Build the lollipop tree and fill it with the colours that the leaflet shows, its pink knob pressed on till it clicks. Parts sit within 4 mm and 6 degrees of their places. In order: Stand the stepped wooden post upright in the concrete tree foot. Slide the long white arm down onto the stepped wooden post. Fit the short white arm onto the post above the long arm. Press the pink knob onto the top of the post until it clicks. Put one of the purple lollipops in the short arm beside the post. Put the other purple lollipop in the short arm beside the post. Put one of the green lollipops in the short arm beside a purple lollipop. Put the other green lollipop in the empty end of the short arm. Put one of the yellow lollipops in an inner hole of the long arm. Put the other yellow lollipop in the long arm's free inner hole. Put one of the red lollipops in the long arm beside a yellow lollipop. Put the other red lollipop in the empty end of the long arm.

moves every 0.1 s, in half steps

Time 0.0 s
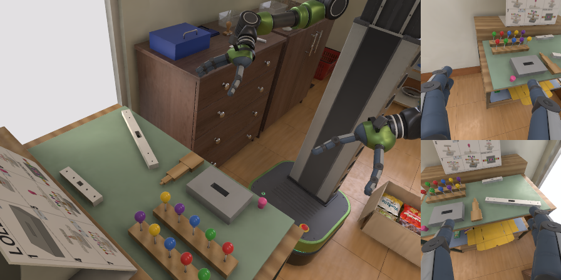C540 R515612447436554445434498575126t500425646i512574647m488574647e616564526 L591617364432555451443503582126t500575645i512426647m488426647e682564449

R501498502t500501500i500499500m500499500 L501498502
R500498500503496505500t500509500i500491500m500491500 L503502507
R499500496507490512500t500512500i500488500m500488500 L501506513502502499500
R496502491515482522500t500511500i500489500m500489500 L503514523
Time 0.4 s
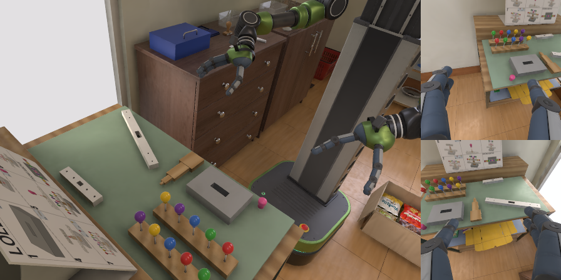C540 R515612447436553445432493573112t500435646i512564647m488564647e616564526 L591618365432556452443503582126t500575645i512426647m488426647e682564449

R493504486523472532500t500510499i500490499m500490499 L503520531505504497500
R491504484528464539500t500511500i500489500m500489500 L505530542507506496500
R492504482531460542500t500511500i500489500m500489500 L505534548509506496500
R494506480533456543500t500512500i500488500m500488500 L507538557510508494500
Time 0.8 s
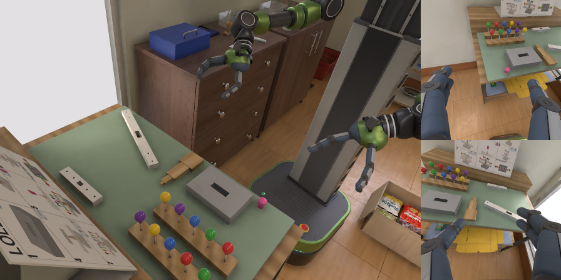C540 R513613443436548440423465553087t500447646i512551647m488551647e612565524 L592623373432559456446500584126t500575645i512426647m488426647e684564451

R496508481533454543500t500511500i500489500m500489500 L510540562510508494500
R498508483534452541500t500511500i500489500m500489500 L512540564510508494500
R500510484534452539500t500511500i500488500m500488500 L512540564510508494500
R499510485534452539500t500511500i500489500m500489500 L514540563510508494500
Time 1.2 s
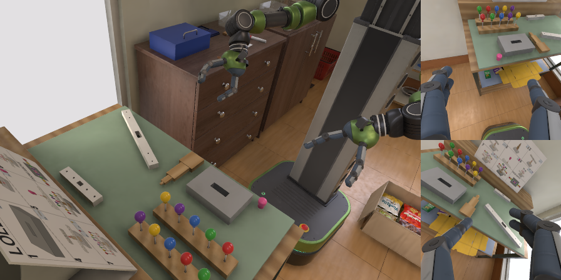C540 R513615440444547432424437519061t500460646i512538647m488538647e607565522 L594631384433564463450498587126t500575645i512426647m488426647e687563454

R499512487537452537500t500511498i500492499m500492499 L516540563510508494500
R500512492537450535500t500503500i500497500m500497500 L518538564510508494500
R501514494537450533500t500508499i500493499m500493499 L520536564510508492500
R500514498538448531500t500518495i500485497m500485497 L522536565510508492500
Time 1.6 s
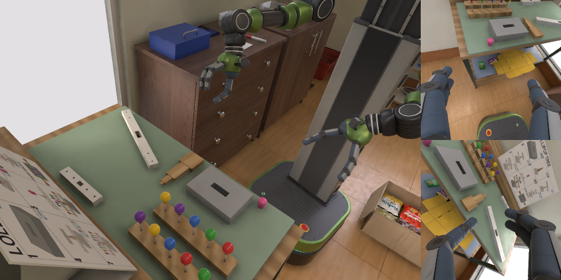C540 R513618438455552427440422481044t500469645i512531646m488531646e601565519 L597638395434569470454495589126t500575645i512426647m488426647e690562456

R501516502538448529500t500499500i500499500m500499500 L524534563510508492500
R501514506539448525500t500494501i500504501m500504501 L526534564510508494500
R499514512542448524500 L526532564510508494500
R496512516542448522500 L528532564510508492500
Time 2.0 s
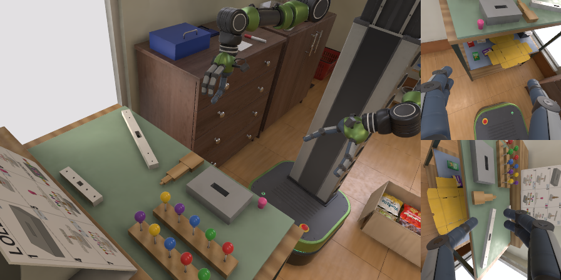C540 R513621439470564430464424446046t500468645i512531647m488531647e596565516 L602644406436574477458492590126t500575645i512426647m488426647e694561458

R496512519545448521500 L530532564510508492500
R494508525545450517500 L531532561510508492500
R493504531548450515500 L533530561508508492500
R492498535551450512500 L535530561508508492500
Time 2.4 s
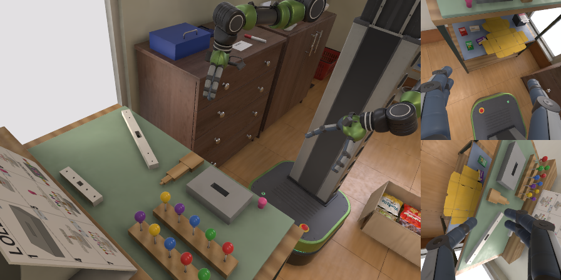C540 R512623443482578441489438422047t500467645i512532647m488532647e591564512 L607649416439578484461489592126t500575645i512426647m488426647e698559460

R491494541551452510500 L537528562508508492500
R490486545554454506500 L537528560510508494500
R487478548554456504500 L538526556508508494500
R486470550555458502500 L534522549508508494500
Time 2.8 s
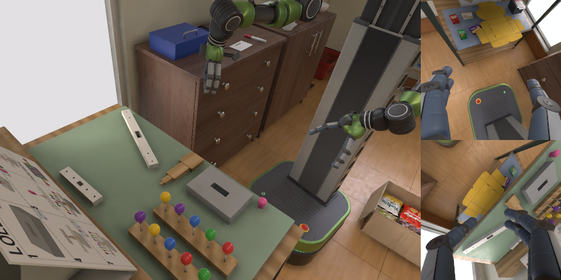C540 R510621453494595469520471407048t500467645i512532647m488532647e586563507 L615655428443581491466486593126t500575645i512426647m488426647e701558462

R486464550553462500500 L531518542506506493500
R490464543548470499500 L525514534505504495500
R492468533537480498500 L519510525503504497500
R497478520523488499500 L513504515502502499500
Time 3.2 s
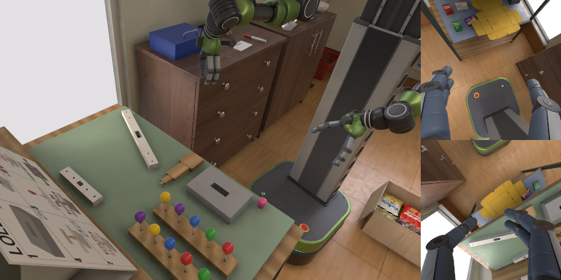C540 R508616460498600493536494407048t500467645i512532647m488532647e582561503 L619658433445583495468484593126t500575645i512426647m488426647e704557462

L506502508
hold
hold
R501500502
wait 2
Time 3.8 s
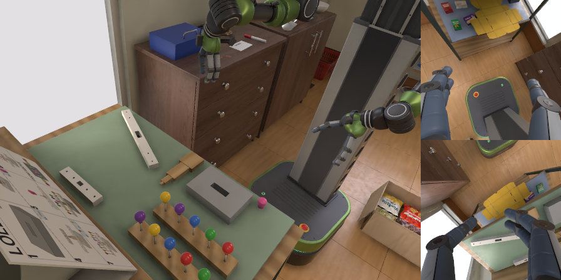C540 R508614461499600498538498407048t500467645i512532647m488532647e581561502 L619658434445584496468484593126t500575645i512426647m488426647e704557462

hold
R503498503 L503498503
hold
hold
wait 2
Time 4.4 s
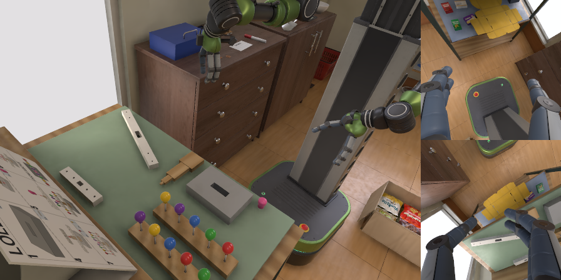C540 R508614462499600498538498407048t500467645i512532647m488532647e582561502 L620658434445584495468484593126t500575645i512426647m488426647e704557463

B502498504
B506492515
B511483529
B517474543
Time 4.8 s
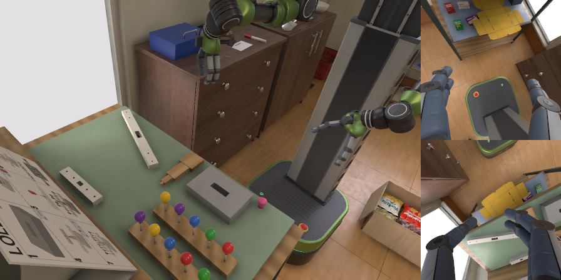C540 R507614456498600498542499409048t500467645i512532647m488532647e577561500 L619658433445583493464484592126t500575645i512426647m488426647e702557466

R493504504500500498500 B522468554
R491504504 B526463564
B529460571
B531458574
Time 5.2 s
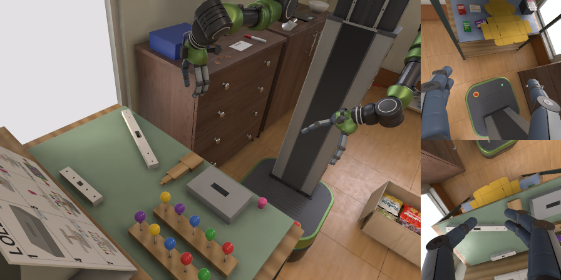C540 R496614434500600498558498418048t500467645i512532647m488532647e558561490 L611658432448583483448484584126t500575645i512426647m488426647e687557479

B531458574
B530460572
B527463566
B523468557
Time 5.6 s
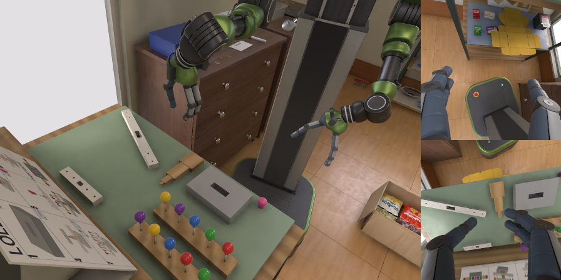C540 R491615408500600498572498431048t500467645i512532647m488532647e540561473 L604658428452584474433484572126t500575645i512426647m488426647e668557490

B518474546
B513481534
B507489519
hold
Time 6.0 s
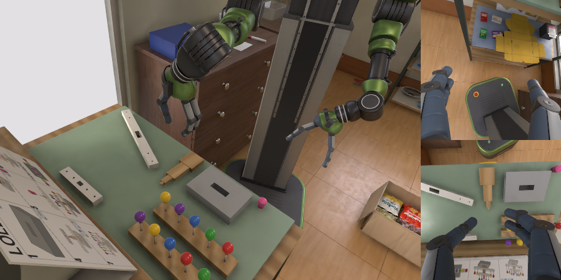C540 R490615391501600498580498441048t500467645i512532647m488532647e532561464 L600658425456584468424484563126t500575645i512426647m488426647e658557494

hold
hold
hold
hold
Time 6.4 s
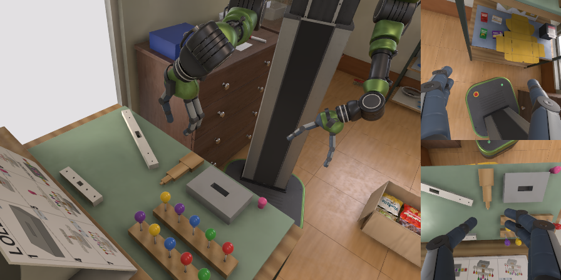C540 R491614391500600498580498441048t500467645i512532647m488532647e532561464 L601658426455583468424484563126t500575645i512426647m488426647e658557494

hold
hold
hold
hold
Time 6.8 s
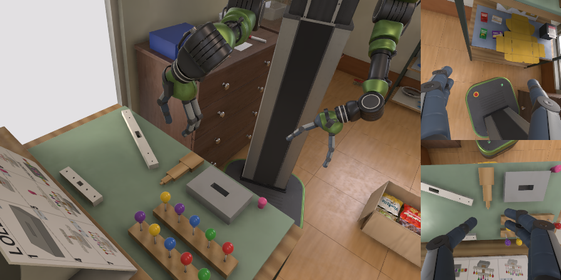C540 R491615391500600498580498441048t500467645i512532647m488532647e532561464 L600658425456584468424484563126t500575645i512426647m488426647e658557494

hold
hold
hold
R500502502 L500502500
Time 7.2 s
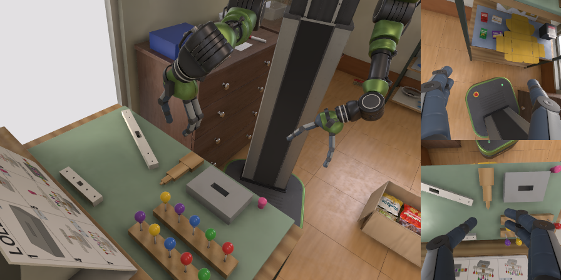C540 R491614391500600498580498441048t500467645i512532647m488532647e532561464 L600658425455583468424484563126t500575645i512426647m488426647e658557494

R500510502e500512500 L500512502e500512500
R501526502e500528500 L500526502e500528500
R501542502e500544500 L501542502e500544500
R501556502e500550500 L501556502e499552496
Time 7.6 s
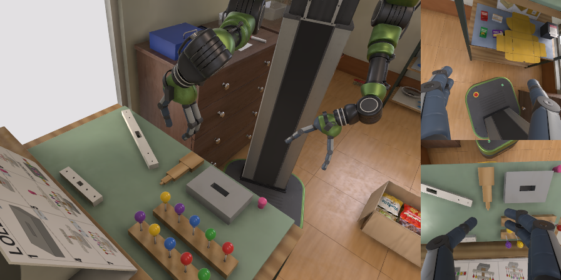C540 R491619391500600498580498441048t500467645i512532647m488532647e532565464 L600662425455584468424484563126t500575645i512426647m488426647e658561493

R501560502e500552500 L501562502e497554493
R500556502e500550500 L500558502e499552496
R500550500e500550500 L500550500e500550498
R500546502e500550500 L500546500e500550500
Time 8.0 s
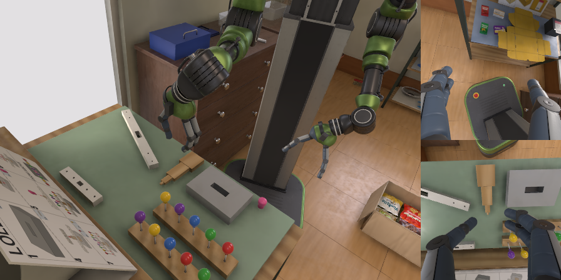C540 R491629391500600498580498441048t500467645i512532647m488532647e532574464 L600673425455584468424484563126t500575645i512426647m488426647e658570493

R501548502e500550500 L502548500e500550500
R501546502e500550500 L501548502e500550502
R501548502e500550500 L501550502e500550500
R500546500e500550500 L500548502e500550500
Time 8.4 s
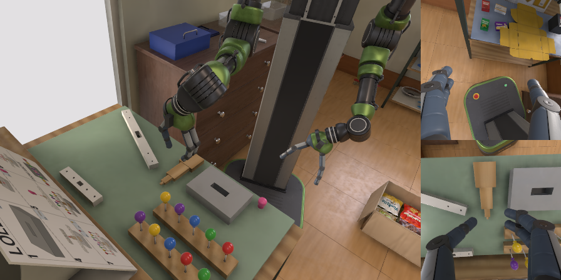C540 R491638391500600498580498441048t500467645i512532647m488532647e532583464 L600681425455584468424484563126t500575645i512426647m488426647e657579493

R500546502e500550500 L500546500e501550502
R500536502e500550500 L500536500e502548509
R501522502e500536500 L501522502e502532509
hold
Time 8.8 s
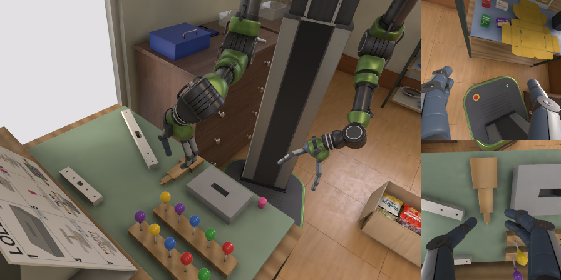C540 R491645391500600498580498441048t500467645i512532647m488532647e532592464 L600688425455584468424484563126t500575645i512426647m488426647e658587494

hold
hold
hold
hold
R501500506
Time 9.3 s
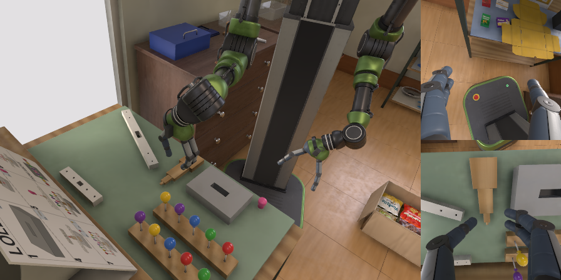C540 R491645391500600498580498441048t500467645i512532647m488532647e532592464 L600689425456584468424484563126t500575645i512426647m488426647e658588494

R501506513502502499500
R505526524505506497500
R505548530507508496500
R506566528509508496500
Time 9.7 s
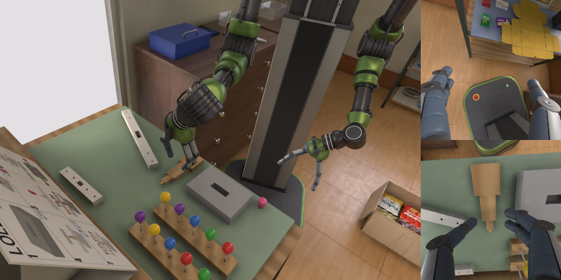C540 R492651395502600501578499438048t500467645i512532647m488532647e532592465 L600689425455584468424484563126t500575645i512426647m488426647e658588494

R505570522509508498500
R503562513
R502548509 L500500500
R501528504
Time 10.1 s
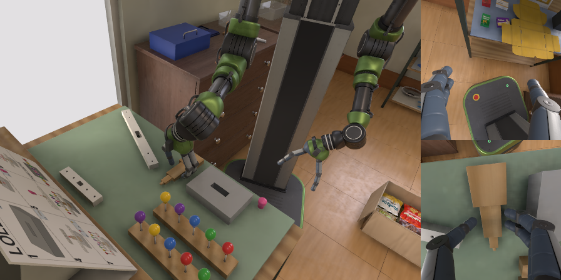C540 R492661397503600504577500436048t500467645i512532647m488532647e532592464 L600689425456584468424484563126t500575645i512426647m488426647e658588494

hold
hold
Rt500504500i500496500m500496500
Rt500505500i500495500m500495500
Ri500495500m500495500
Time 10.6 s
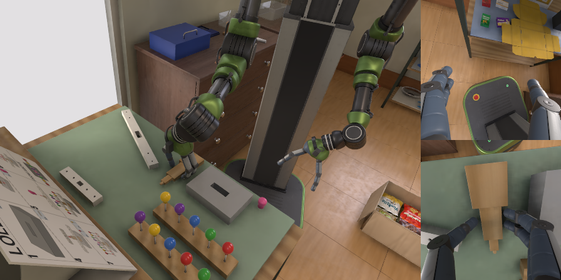C540 R492662397503600504577500436043t500470645i512529647m488529647e532592464 L600689425455584468424484563126t500575645i512426647m488426647e658588494

Rt500505500i500495500m500495500
Rt500505500i500495500m500495500
Ri500495500m500495500
Rt500499500i500498500m500495500
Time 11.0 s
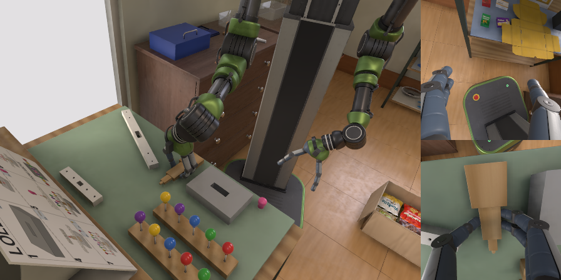C540 R492662397503600504577500436034t500474646i512524647m488524647e532592464 L600689425455584468424484563126t500575645i512426647m488426647e658588494

Rt500509497i500493498m500493498
Rt500519493i500486495m500487495
Rt500527489i500481493m500482493
R501496502t500525490
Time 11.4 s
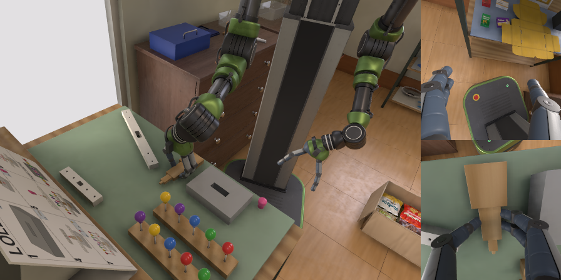C540 R492662397503600504577500436030t500476644i512523646m488523646e532592464 L600689425456584468424484563126t500575645i512426647m488426647e658588494

R501478502i500481493m500481493
R501458502498500501500
R501442502490500508500
R503438503480500516500
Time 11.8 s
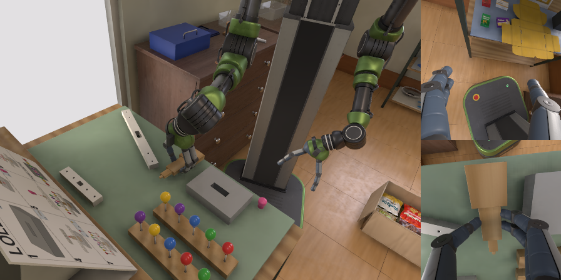C540 R492655397500600500577500436030t500476644i512523646m488523646e533593466 L600689425455584468424484563126t500575645i512426647m488426647e658588494

R508438502472500522500
R512440503467500525500
R515444499465500527500
R517446498465500529500
